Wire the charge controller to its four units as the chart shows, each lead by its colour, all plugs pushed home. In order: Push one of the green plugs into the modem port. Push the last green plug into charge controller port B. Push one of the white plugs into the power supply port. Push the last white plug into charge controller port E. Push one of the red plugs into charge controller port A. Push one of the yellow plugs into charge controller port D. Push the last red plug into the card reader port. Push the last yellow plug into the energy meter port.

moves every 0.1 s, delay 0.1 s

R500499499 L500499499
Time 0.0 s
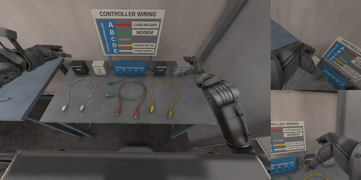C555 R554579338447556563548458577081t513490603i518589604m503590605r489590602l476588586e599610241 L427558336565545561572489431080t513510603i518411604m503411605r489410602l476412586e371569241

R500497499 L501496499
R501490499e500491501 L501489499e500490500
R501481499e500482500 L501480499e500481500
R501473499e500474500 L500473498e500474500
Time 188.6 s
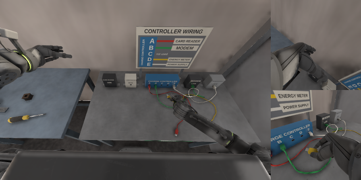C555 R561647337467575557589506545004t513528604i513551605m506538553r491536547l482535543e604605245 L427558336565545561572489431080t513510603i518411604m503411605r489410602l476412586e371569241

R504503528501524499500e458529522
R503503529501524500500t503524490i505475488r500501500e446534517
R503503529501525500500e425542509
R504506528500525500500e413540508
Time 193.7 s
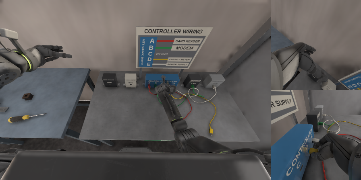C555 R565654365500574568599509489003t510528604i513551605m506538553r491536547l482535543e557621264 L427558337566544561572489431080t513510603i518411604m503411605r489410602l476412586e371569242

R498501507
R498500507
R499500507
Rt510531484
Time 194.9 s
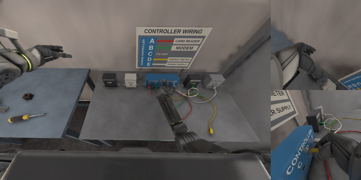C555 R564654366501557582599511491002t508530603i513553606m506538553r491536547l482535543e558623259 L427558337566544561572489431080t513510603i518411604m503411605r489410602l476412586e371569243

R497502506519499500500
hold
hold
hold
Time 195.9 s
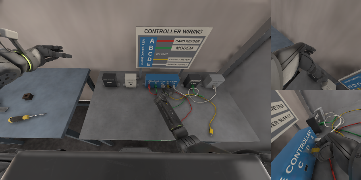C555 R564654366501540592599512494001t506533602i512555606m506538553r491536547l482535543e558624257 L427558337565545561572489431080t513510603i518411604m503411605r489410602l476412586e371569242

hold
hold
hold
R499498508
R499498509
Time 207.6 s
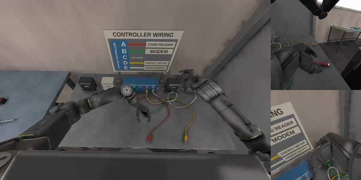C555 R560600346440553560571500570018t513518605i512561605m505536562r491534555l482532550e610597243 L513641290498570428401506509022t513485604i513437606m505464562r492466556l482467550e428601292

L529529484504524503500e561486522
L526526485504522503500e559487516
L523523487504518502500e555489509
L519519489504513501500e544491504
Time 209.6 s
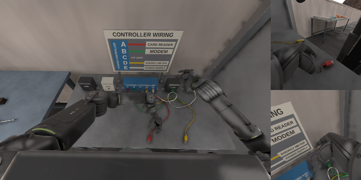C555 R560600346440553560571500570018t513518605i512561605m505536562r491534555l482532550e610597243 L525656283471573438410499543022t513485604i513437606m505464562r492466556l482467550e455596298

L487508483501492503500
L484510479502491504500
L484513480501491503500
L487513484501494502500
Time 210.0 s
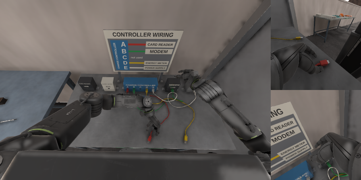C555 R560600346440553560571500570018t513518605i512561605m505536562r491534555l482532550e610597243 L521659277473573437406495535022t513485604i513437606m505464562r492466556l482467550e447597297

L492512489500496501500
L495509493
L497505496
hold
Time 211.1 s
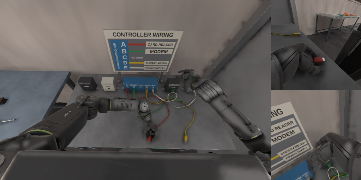C555 R560600346440553560571500570018t513518605i512561605m505536562r491534555l482532550e610597243 L519663274475573436405494531019t513483604i513439606m505464562r492466556l482467550e444599295

Lt500496500i500506500
Lt500496500i500506500
Lt500496500i501507500
Lt500496500i501507500
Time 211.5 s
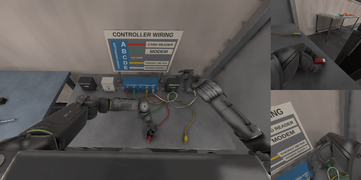C555 R560600346440553560571500570018t513518605i512561605m505536562r491534555l482532550e610597243 L519663274475573436405494531011t513478604i513446606m505464562r492466556l482467550e444599295

Lt500496500i501507500
Lt500499500i500503499
Lt500493498i501508497m500500499r500500499l501500499
Lt501486496i502513494m500500497r500500497l501500498
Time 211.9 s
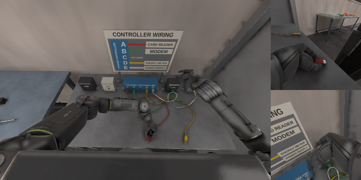C555 R560600346440553560571500570018t513518605i512561605m505536562r491534555l482532550e610597243 L519663274475573436405494531008t513477605i513450606m505464562r492466556l482467550e444599295

Lt502482494i503516493
Lm500500497l501500498
Lt501482494m500500497r500500498l500500498
Li501516494r500500498
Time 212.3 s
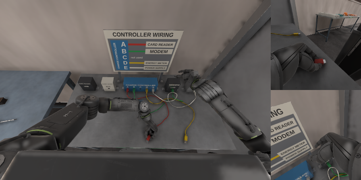C555 R560600346440553560571500570018t513518605i512561605m505536562r491534555l482532550e610597243 L519663274475573436405494531005t513475604i515451605m505464559r492466553l483467548e444599295

Li501516494m500500497r500500498l500500498
hold
Lt502484495m500500497r500500498l500499498
L499499499t503481494i504520492r500500498
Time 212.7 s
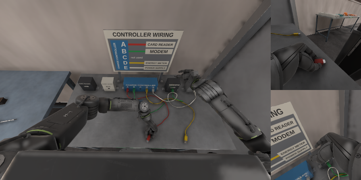C555 R560600346440553560571500570018t513518605i512561605m505536562r491534555l482532550e610597243 L519663274475573436405494531005t512475604i513451606m505463556r492467551l482467546e444599295

L499495499t504476491i505524489l500499498
L498490500t503475490i505524488m500499498r500499498
L494484501501497500500t503474490i505525488
L489480504500494500500l500499499e478488508
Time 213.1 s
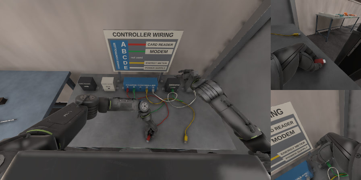C555 R560600346440553560571500570018t513518605i512561605m505536562r491534555l482532550e610597243 L519661274475573436405494531005t513475604i513451605m505463553r492466548l482466544e442598296

L481480507500488500500
L475481510500482500500
L471482512500478500500r499499499
L468484512500476500500
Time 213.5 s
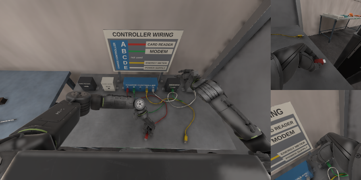C555 R560600346440553560571500570018t513518605i512561605m505536562r491534555l482532550e610597243 L514655277484573434402494517005t513475604i513451606m505462553r492466548l482465543e429594297

L467486512500475500500
L467488513499475500500
L466489513499475500500e450484483
L466491513499475500500
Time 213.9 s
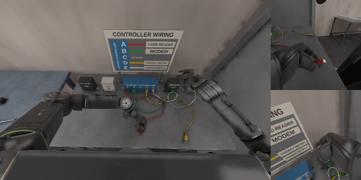C555 R560600346440553560571500570018t513518605i512561605m505536562r491534555l482532550e611597243 L504650281503573432401494490005t513475604i513451606m505462553r491465547l482465543e411590293

L466492513500475501500
L466494512500475501500
L465495512500476500500
L465496512500476500500
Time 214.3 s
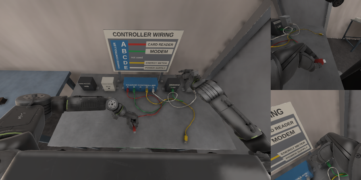C555 R560600346440553560571500570018t513518605i512561605m505536562r491534555l482532550e611597243 L494648286521573435408493462005t513475604i513451606m505462553r491465547l482465543e397584285

L465497512500476500500
L466498512500475500500
L466499512500475500500
L466500512500475500500
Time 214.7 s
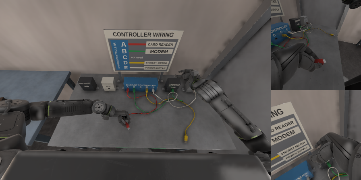C555 R560600347440553560571500570018t513518605i512561605m505536562r491534555l482532550e611597243 L484647291538573444421493439005t513475604i513451606m505462553r491465547l482465543e386579276

L466500512500475501500
L466501512500475501500e481481478
L467500512500475500500
L468500512500476500500
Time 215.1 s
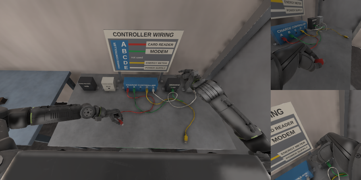C555 R560600347440553560571500570018t513518605i512561605m505536562r491534555l482532550e611597243 L473647296551574456442493419005t513475604i513451606m505462553r491465547l482465543e380574268

L468500511500476500500
L468500511500476500500
L467500511500475500500
L466500512500475500500
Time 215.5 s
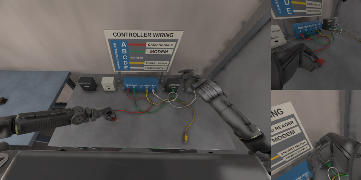C555 R560600347440553560571500570018t513518605i512561605m505536562r491534555l482532550e611597243 L464648300561573471465492407005t513475604i513451606m505462553r491465547l482465543e375574256

L466501512501475501500
L466501512501474501500
L466501512501474501500
L466500513501474500500
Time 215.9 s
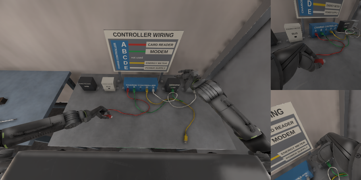C555 R560600347440553560571500570018t513518605i512561605m505536562r491534555l482532550e611597243 L453648305567574489492492401005t513475604i513451606m505462553r491465547l482465543e374577243

L466501513500474500500
L467501512500474500500
L468501512500474500500e508516468
L468501512500474501500e510517470
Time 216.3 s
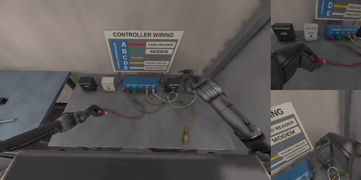C555 R560600347440553560571500570018t513518605i512561605m505536562r491534555l482532550e611597244 L443648310567574508520492402005t513475604i513451606m505462553r491465547l482465543e375580232

L468501512500474501500e512519472
L468501512500474501500e515521473
L468501512501474500500e517523476
L468501512501474500500
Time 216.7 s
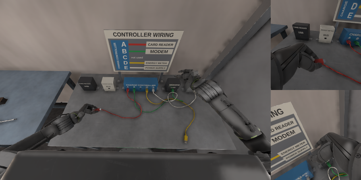C555 R560600347440553560571500570018t513518605i512561605m505536562r491534555l482532550e611597244 L432648315562574526546492412005t513475604i513451606m505462553r491465547l482465543e379586224

L469501511500474500500
L470501512500474500500
L470501512500474500500
L471501513500474500500
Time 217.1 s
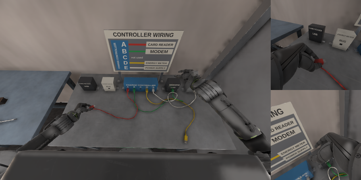C555 R560600347440553560571500570018t513518605i512561605m505536562r491534555l482532550e611597244 L421649320552574542569493428005t513475604i513451606m505462553r491465547l482465543e385594219

L472501515500474500500
L474502517500475500500e524530507
L476502520500475500500t502474489r500499500e525531514
L479503523500475501500e527531520
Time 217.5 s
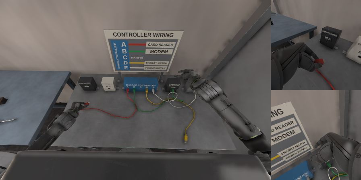C555 R560600347440553560571500570018t513518605i512561605m505536562r491534555l482532550e611597244 L412649326538574555586493450005t513475604i513451606m505462553r491465547l482465543e392603220

L482503526500475501500e530533527
L486504528500475500500e533532532
L490504530500475500500e535531538
L493505531500475500500e538528543
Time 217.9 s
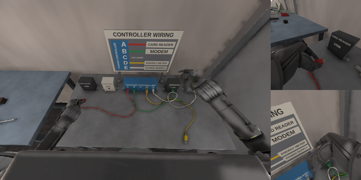C555 R560600347440553560571500570018t513518605i512561605m505536562r491534555l482532550e611597244 L405650334521574564597493476005t513474604i513451606m505462553r491464547l482465543e402613229

L496505533500475500500e539524547
L500505533500475500500
L502504530500478500500e542516546
L503503526500482501500e542513539
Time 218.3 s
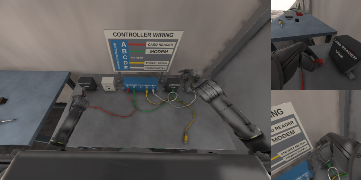C555 R560600347440553560571500570018t513518605i512561605m505536562r491534555l482532550e611597244 L403652345503574567600492504005t513474604i513451606m505462553r491464547l482465543e415620244

L502503521500489501500e534508530
L502502517e525505522
hold
L500500505
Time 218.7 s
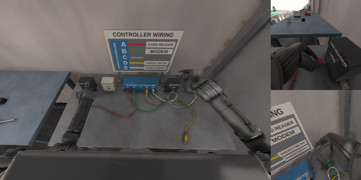C555 R560600347440553560571500570018t513518605i512561605m505536562r491534555l482532550e610597243 L403653352494574567598493516005t513474604i513451606m505462553r491464547l482465543e424622252

hold
hold
hold
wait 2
L500501503503503500500
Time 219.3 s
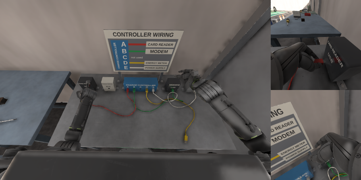C555 R560600347440553560571500570018t513518605i512561605m505536562r491534555l482532550e611597243 L403653353494574567598493516005t513474604i513451606m505462553r491464547l482465543e425622252

L499502507506506501500
L499502507
L499501505
L500499503501502500500
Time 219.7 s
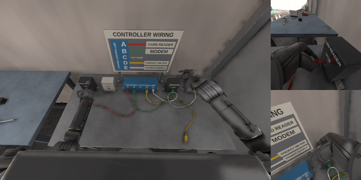C555 R560600347440553560571500570018t513518605i512561605m505536562r491534555l482532550e611597243 L403654356497571570599493511005t513474604i513451606m505462553r491464547l482465543e424622252

L500499503
L501499502
hold
L502499501501499499500i506527487
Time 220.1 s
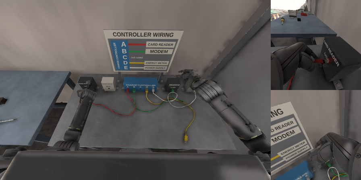C555 R560600347440553560571500570018t513518605i512561605m505536562r491534555l482532550e611597244 L404654356498571570599493510005t513474604i513451606m505462553r491464547l482465543e424622252

L502499502
L502499503501498498500
L501500504500497497500
L501500504
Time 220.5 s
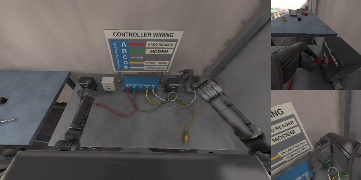C555 R560600347440553560571500570018t513518605i512561605m505536562r491534555l482532550e611597244 L404654357497571571599491512004t512473604i513450606m505462553r491464547l482465543e425622254

L501500504500498498500
L501500504
hold
hold
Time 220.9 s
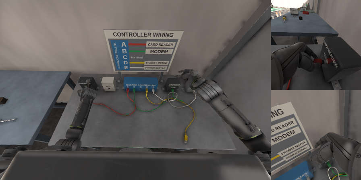C555 R560600347440553560571500570018t513518605i512561605m505536562r491534555l482532550e611597244 L404654358497571570598490514004t511473604i513450606m505462553r491464547l482465543e425622255

hold
L502499503t505472488i507532483
L502499504t506468485i508536479
L502498505t506467484i508537478
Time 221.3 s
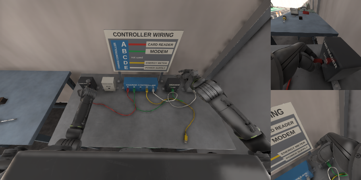C555 R560600347440553560571500570018t513518605i512561605m505536562r491534555l482532550e611597244 L404654358497571570598490514004t511472604i513450606m505462553r491464547l482465543e425622255

L502499506
L503501506
L503502507
L503502507
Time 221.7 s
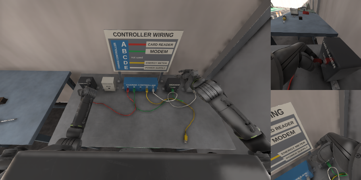C555 R560600347440553560571500570018t513518605i512561605m505536562r491534555l482532550e611597244 L404653359497571570598490514003t509471603i513449607m505462553r491464547l482465543e426622256

hold
L503501507t508469484i508539477
hold
hold
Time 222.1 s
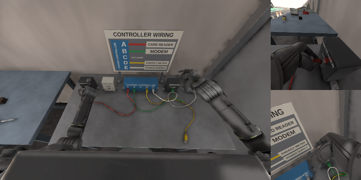C555 R560600347440553560571500570018t513518605i512561605m505536562r491534555l482532550e611597245 L404653360497571570598490515002t507469603i513448607m505462553r491464547l482465543e426622257

hold
L502501505
hold
hold
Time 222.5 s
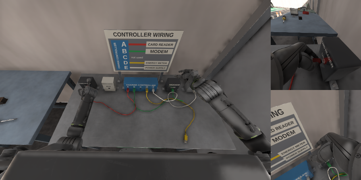C555 R560600347440553560571500570018t513518605i512561605m505536562r491534555l482532550e611597244 L404653360497571570598490515001t507468602i513447607m505462553r491464547l482465543e426622257

L503501504508501499500
L503502504515501499500t511470484i509543474
L503503504521501499500t510469483
L504502505523501500500
